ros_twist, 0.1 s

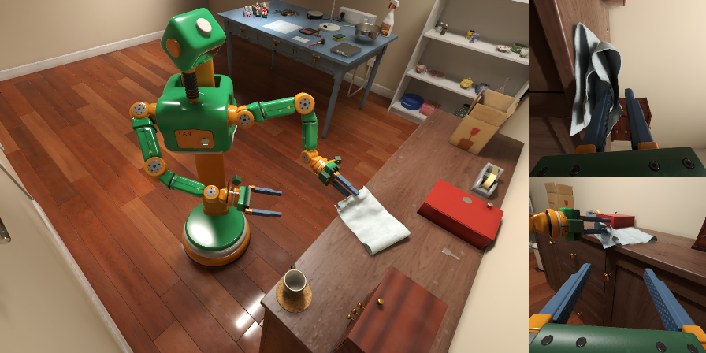R 349 302 829, 9 99 -11, 100 -9 0, 80. L 330 565 852, 82 56 -5, -1 9 100, 21. Camera 908 200 1554, -69 6 -72, 4 100 5

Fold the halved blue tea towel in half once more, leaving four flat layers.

right_twist: {linear: {x: 0.000, y: 0.000, z: 0.000}, angular: {x: 0.00, y: 0.00, z: 0.00}}
right_gripper: {position: 0.080}
left_twist: {linear: {x: 0.006, y: -0.008, z: -0.001}, angular: {x: 0.00, y: 0.00, z: 0.00}}
left_gripper: {position: 0.021}
